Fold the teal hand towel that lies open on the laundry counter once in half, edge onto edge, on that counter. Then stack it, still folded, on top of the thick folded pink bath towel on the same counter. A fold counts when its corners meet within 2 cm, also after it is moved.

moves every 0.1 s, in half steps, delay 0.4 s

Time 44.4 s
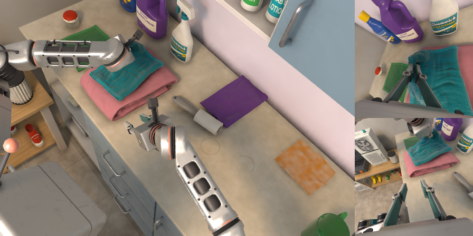C558 R486722380460568561583500555045e550690266 L471728464505567574552562441006e384691408

R500498500
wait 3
L500506500
L500514500
L503528497e499504501
L504540496e500500500
L507544490500502500500
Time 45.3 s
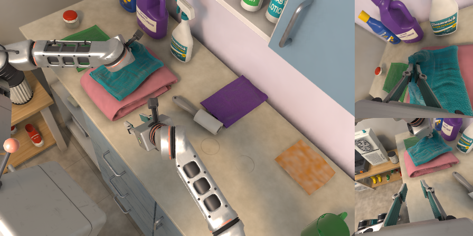C558 R486722380459568561583500555045e550690266 L471728464505567574552562441006e384691408

L509538486
L512534481499504499500
L515530478
L515526478499504501500
L515522478499504501500
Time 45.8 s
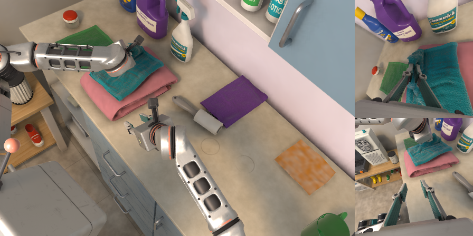C558 R486722380459568561583500555045e550690266 L472735463505566575552562441006e385693408

L510514482
L509510486
hold
hold
hold
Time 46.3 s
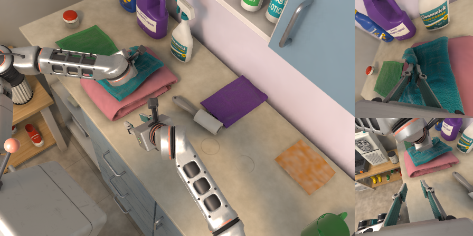C558 R486722380459568561583500555045e550690266 L475740458507567574550562439006e386694408

hold
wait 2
L494498511494496497500
L488496522487490495500
L482496531482486495500
L484498529482486495534
